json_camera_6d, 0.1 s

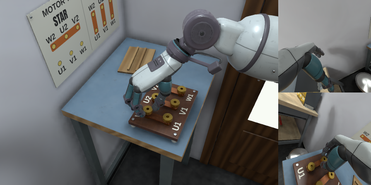R 24 42 664, -4 71 70, -97 14 -21, 22, tips 21 36 153, 34 78 154, 8 79 154. L -287 111 244, 4 70 72, 90 28 -33, 119, tips 21 13 152, 30 -130 154, 6 -130 154. Base. Camera 570, -4 -70 -71
{"right": {"position": [0.024, 0.042, 0.664], "rotation": [0.245, 0.686, -0.685, -0.969, 0.141, -0.205], "gripper": 0.022, "thumb": [0.021, 0.036, 0.153], "index": [0.034, 0.078, 0.154], "middle": [0.008, 0.079, 0.154]}, "left": {"position": [-0.287, 0.111, 0.244], "rotation": [0.432, -0.658, 0.617, 0.901, 0.284, -0.328], "gripper": 0.119, "thumb": [0.021, 0.013, 0.152], "index": [0.030, -0.130, 0.154], "middle": [0.006, -0.130, 0.154]}, "base": [0.000, 0.000, 0.000]}

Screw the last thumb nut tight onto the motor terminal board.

{"right": {"position": [0.017, 0.046, 0.657], "rotation": [0.245, 0.684, -0.687, -0.957, 0.055, -0.286], "gripper": 0.028, "thumb": [0.021, 0.033, 0.152], "index": [0.034, 0.083, 0.154], "middle": [0.008, 0.084, 0.154]}, "left": {"position": [-0.287, 0.111, 0.244], "rotation": [0.432, -0.658, 0.618, 0.901, 0.283, -0.328], "gripper": 0.119, "thumb": [0.021, 0.013, 0.152], "index": [0.030, -0.130, 0.154], "middle": [0.006, -0.130, 0.154]}, "base": [0.000, 0.000, 0.000]}
